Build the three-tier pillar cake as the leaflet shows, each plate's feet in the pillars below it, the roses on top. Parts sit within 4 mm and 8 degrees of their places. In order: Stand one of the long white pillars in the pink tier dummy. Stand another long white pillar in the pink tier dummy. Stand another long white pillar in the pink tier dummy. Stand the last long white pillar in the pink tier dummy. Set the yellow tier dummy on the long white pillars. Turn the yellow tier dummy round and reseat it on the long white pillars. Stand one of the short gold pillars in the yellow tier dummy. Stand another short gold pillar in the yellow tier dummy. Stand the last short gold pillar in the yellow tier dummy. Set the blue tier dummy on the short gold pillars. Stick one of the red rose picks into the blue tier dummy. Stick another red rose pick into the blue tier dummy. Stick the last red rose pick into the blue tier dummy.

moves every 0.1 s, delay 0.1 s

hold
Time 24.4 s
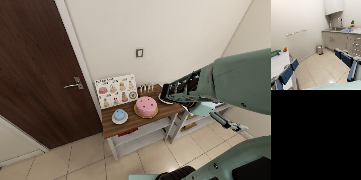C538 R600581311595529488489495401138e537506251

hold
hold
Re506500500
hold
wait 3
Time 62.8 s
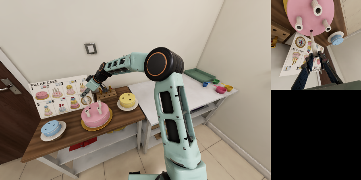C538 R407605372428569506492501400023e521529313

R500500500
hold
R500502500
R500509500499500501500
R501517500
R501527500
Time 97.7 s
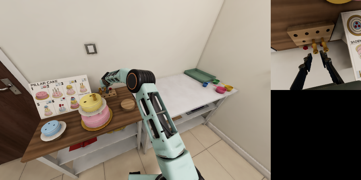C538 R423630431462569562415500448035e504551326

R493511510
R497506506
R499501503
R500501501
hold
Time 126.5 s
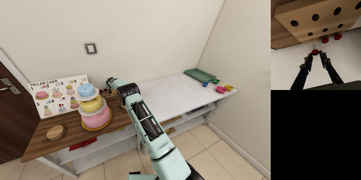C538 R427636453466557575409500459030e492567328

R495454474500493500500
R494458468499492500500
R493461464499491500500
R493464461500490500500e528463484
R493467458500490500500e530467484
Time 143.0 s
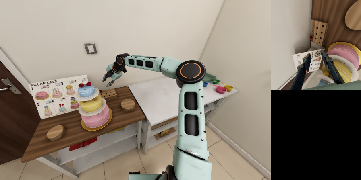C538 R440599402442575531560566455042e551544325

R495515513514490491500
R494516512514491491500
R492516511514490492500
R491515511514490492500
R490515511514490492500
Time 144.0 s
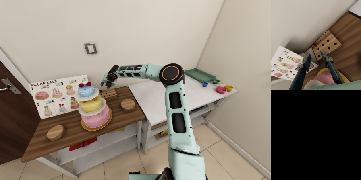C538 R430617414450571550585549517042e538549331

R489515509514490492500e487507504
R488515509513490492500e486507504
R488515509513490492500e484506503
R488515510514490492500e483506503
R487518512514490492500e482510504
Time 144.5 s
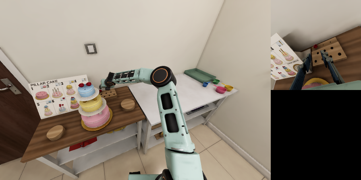C538 R424625419449564557585528544042e530552333

R483520515514490492500e479516506
R479525520513491492500e475526510
R476527525511492493500
R478527526508495495500
R481522523505498498500
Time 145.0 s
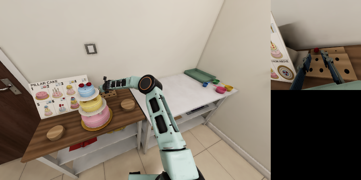C538 R413638429448558563578503562042e517564336

R487514517502499500500
R493509511501500500500
R497503506
hold
R500500501
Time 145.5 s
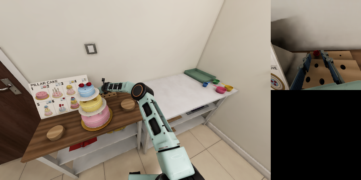C538 R408644436447556564577500564042e509576338

hold
R499501501
R496504505
R492508509
R490511513
R490512514500500500500
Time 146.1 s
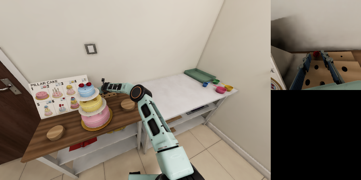C538 R406646438447556564577500563042e506580338

R492510510
R496505506500500500500
R498501503
hold
hold
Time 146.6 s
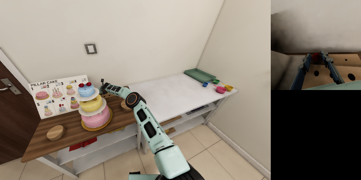C538 R402650443447557563577501564042e500591338

R500500500500500500486
hold
hold
hold
R500501501
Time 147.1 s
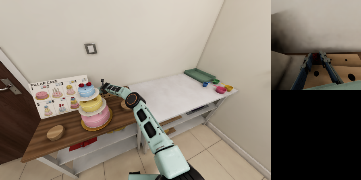C538 R402650443447557563577501564030e500591338

hold
hold
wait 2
R500492500
R500481500
R500465499
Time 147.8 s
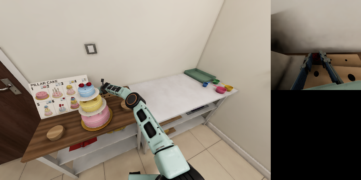C538 R402649443447557563577501564030e500591338

R501455498
R502449494
R503447490e513467498
R504446486500501500500e516465496
R506448483e516462494
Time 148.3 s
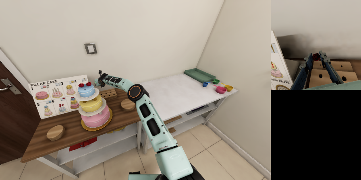C538 R403625440447557563577501563030e505576337

R506451479
R508452476
R509454472500501500500
R509456469
R510458467
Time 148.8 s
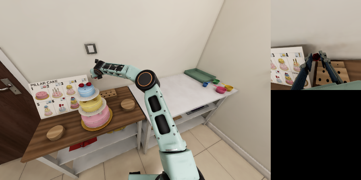C538 R407598428449556565578500562030e514553331

R511459466499501500500e520467480
R511460465
R510460464
R510461462500501500500
R510464460
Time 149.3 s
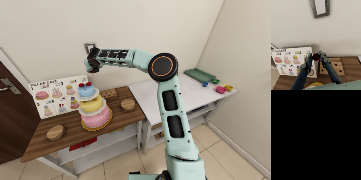C538 R413575409449556565579500561030e525534319

R510469457499501500500
R510474455499502500500
R508481450e510475461
R506491447500502500500e508477458
R504505449500502500500
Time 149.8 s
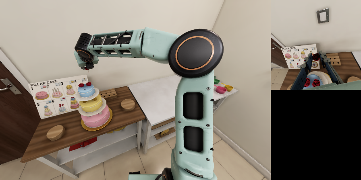C538 R419559385451556567581500559030e532518298

R502515451499502500500
R502518459499502499500
R501518468499502499500
R500515480
R500511490
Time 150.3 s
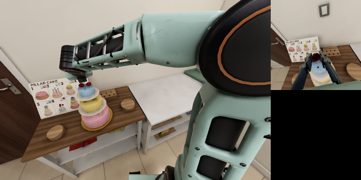C538 R421566361454556569583500555030e531509276

R501506496
R500502499
hold
hold
R500506500502500500500
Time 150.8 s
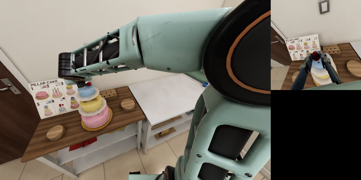C538 R422569358455557569584500555030e530508273

R500513499503500499500
R499519499
R500521500
R500518500
R500511500
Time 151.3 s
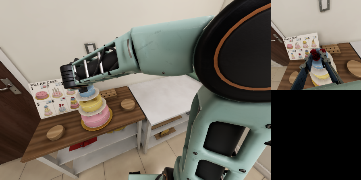C538 R422576358455555570584498555030e529509275

R500506500
hold
hold
hold
Re505502509
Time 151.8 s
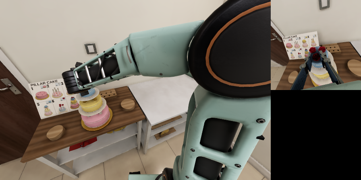C538 R421579358455555570584498555030e528509277

Re509504518
Re511507523
Re512509526
Re513511529
Re512513530
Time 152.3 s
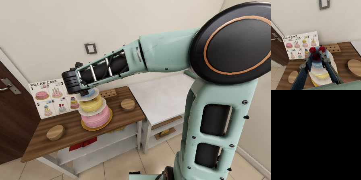C538 R421579358455555570584498555030e533512286

R500501501e512515532
Re511517533
R500501501500500500507e508516528
Re504510515
R501498498
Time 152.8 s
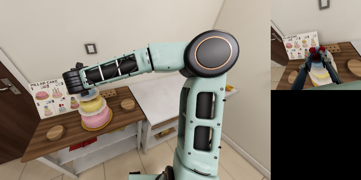C538 R421580358455555570583498555036e538520301

R504493492
R510488484
R518482476e519492483
R524477469e527495485
R528476466e531500489
